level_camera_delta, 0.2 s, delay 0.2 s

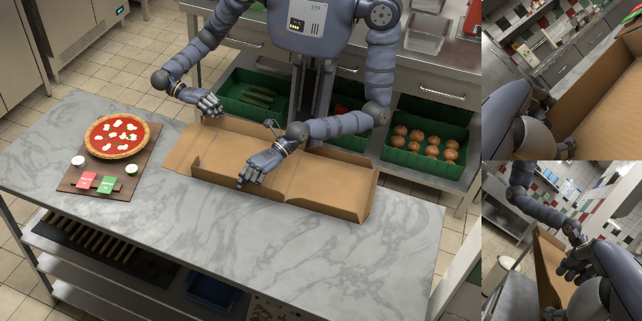R -80 1094 1263, 57 76 -30, 68 -64 -36, 44, tips 15 17 124, 21 76 125, 4 76 125, -12 77 122, -27 79 110. L 29 1123 969, -39 86 -33, 66 51 55, 18, tips 16 -29 123, 14 -79 126, 6 -44 73, -10 -41 65, -21 -40 59. Base. Camera 1149, 1 72 69, 100 -1 0

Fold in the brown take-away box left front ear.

R522500445500500500501t500500500m500500500l500500500 L500511499501500499508t499509502i501504500m500501501l499500499
